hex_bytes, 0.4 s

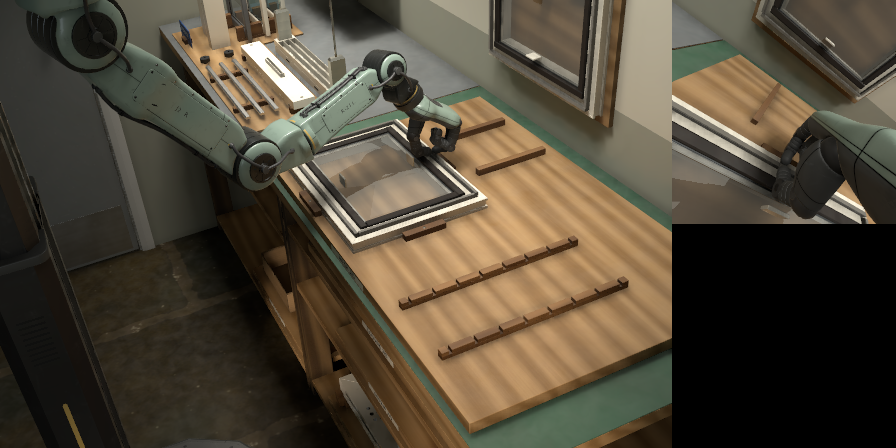R 123 928 1558, -7 100 -3, 95 8 31, 0, tips 22 43 129, 25 65 130, 8 54 76, -13 51 68. Base. Camera 979, -6 57 82, 100 10 0

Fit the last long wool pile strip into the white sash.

7FB802834800800800FFF800800800800800800800800800800800800800800800
